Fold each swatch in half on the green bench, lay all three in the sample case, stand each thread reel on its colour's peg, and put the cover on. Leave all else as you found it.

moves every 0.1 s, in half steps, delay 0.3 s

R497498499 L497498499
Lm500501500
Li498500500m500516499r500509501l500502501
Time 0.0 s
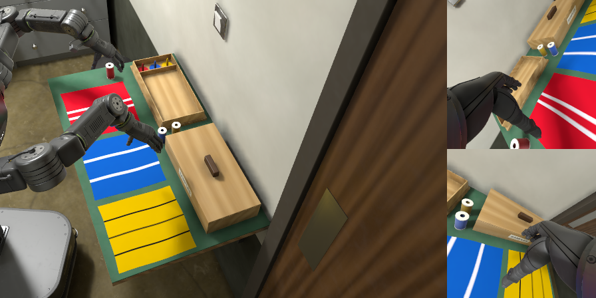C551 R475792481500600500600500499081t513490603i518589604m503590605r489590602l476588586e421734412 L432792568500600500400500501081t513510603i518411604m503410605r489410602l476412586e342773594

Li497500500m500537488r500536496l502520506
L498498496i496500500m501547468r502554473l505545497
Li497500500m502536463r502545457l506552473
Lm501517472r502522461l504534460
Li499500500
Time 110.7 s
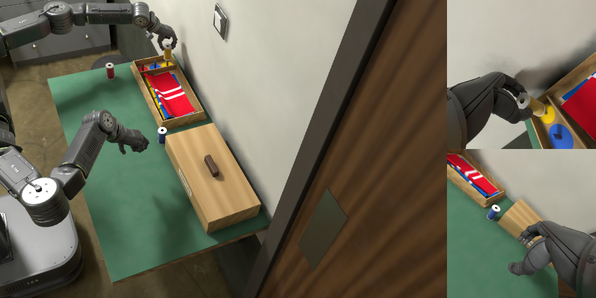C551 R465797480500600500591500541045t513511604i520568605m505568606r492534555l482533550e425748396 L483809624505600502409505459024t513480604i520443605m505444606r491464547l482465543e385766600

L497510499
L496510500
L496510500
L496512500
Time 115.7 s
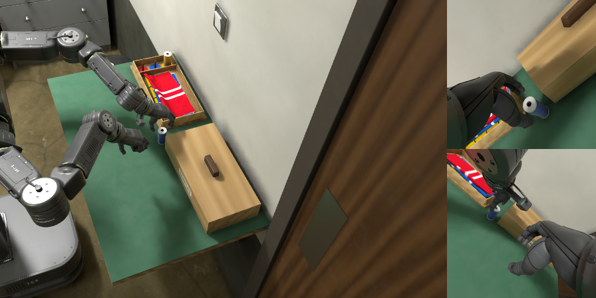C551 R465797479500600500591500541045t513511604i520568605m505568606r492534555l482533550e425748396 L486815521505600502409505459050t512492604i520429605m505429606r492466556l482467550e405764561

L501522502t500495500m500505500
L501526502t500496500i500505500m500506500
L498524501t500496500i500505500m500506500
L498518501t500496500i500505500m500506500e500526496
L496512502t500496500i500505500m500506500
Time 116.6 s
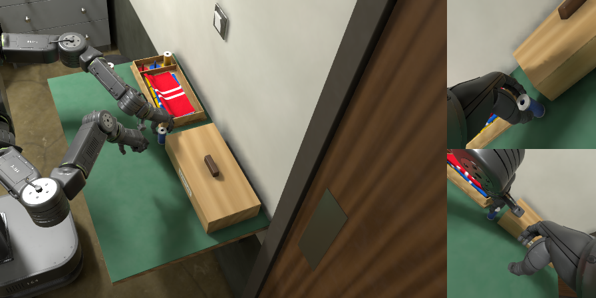C551 R465797479500600500591500541045t513511604i520568605m505568606r492534555l482533550e425748396 L486821521505600502409505459031t513484605i520440605m505441606r492466556l482467550e405769561

L498500501t501488498i500504499m500505498r500500498l500500499
Lt502481496i499506498m500508497l500500498
Lt502480495i499508498m500509497r500500497
Li499510497m499510496l501500498
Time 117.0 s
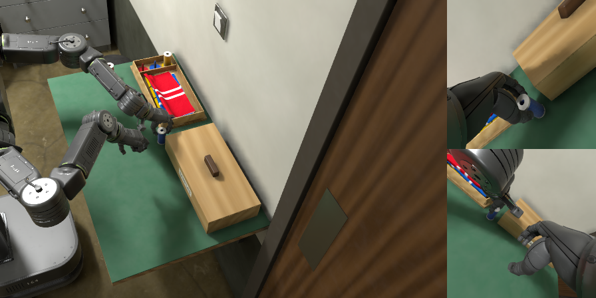C551 R465797479500600500591500541045t513511604i520568605m505568606r492534555l482533550e425748396 L486821521505600502409505459028t513484605i520444606m505444606r492466556l482467550e405769561

Lr500500498l501500498
Lt501482495r500500498
L497500503r500500498l500500498
hold
Lr500500498l500500498
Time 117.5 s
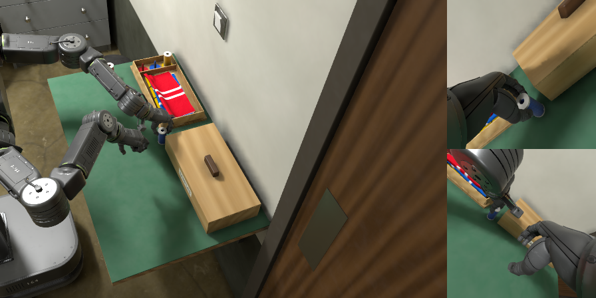C551 R465797479500600500591500541045t513511604i520568605m505568606r492534555l482533550e425748396 L486821521505600502409505459024t513481604i520443605m505444605r492466552l483467547e405769561

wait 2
L497476503t501481495r500499498l500499499
L495452509500502500500
L491426534500508500500
L484418563500514500500e480446570
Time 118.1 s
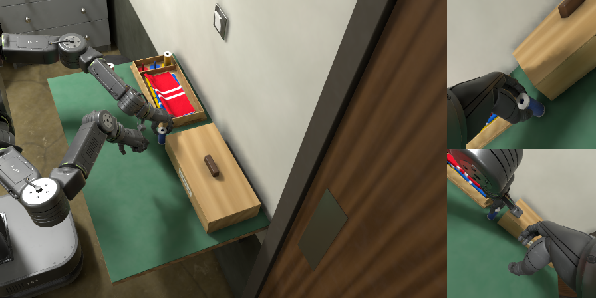C551 R465797479500600500591500541045t513511604i520568605m505568606r492534555l482533550e425748396 L486821521505600502409505459024t513481604i520444605m505445605r492466550l482467544e405769561

L479434600500522500500e464450600
L475458621500528500500r500499499l500499499e449464615
L473480635498532501500
L471492641498532501500
